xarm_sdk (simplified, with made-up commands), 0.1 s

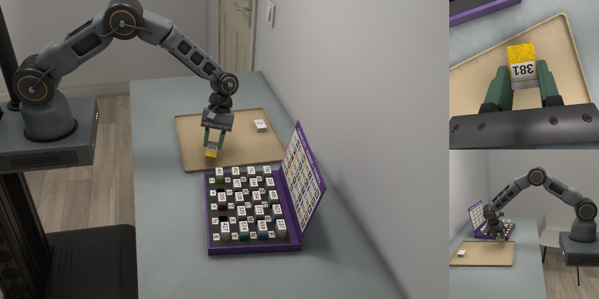R 546 -106 67, -24 -35 -90, -96 25 16, 33. Base. Camera 383 -1138 804, 15 79 -59, 98 -18 2
arm.set_servo_cartesian([546.2, -105.7, 67.1, 170.1, -23.4, -100.5])
arm.set_gripper_position(301)
base.move(0.0, 0.0, 0.0)

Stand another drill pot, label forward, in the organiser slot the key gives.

arm.set_servo_cartesian([539.5, -121.5, 74.6, 169.0, -15.1, -106.1])
arm.set_gripper_position(265)
